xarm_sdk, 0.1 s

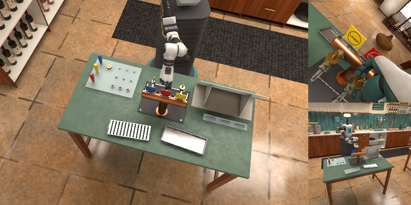R 608 -209 228, -1 -1 -100, 98 -19 0, 34, tips 15 22 124, 24 71 125, 6 71 125, -10 40 62, -22 40 56. Base. Camera 1389 -459 1552, -44 10 -89, 11 99 6
arm.set_servo_cartesian([608.4, -209.0, 227.9, -179.8, 0.4, 78.8])
arm.set_gripper_position(298)
arm.move_thumb(15.1, 22.4, 124.5)
arm.move_index(23.8, 71.1, 125.2)
arm.move_middle(6.4, 71.0, 124.8)
arm.move_ring(-10.0, 40.3, 62.0)
arm.move_little(-21.6, 39.6, 56.4)
base.move(0.0, 0.0, 0.0)

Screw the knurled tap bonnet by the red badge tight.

arm.set_servo_cartesian([608.6, -208.8, 227.9, -179.6, 0.0, 104.8])
arm.move_thumb(15.1, 22.7, 124.4)
arm.move_index(23.8, 71.2, 125.2)
arm.move_middle(6.0, 71.0, 124.8)
arm.move_ring(-10.0, 40.6, 64.0)
arm.move_little(-20.9, 39.5, 58.6)
base.move(0.0, 0.1, 0.0)
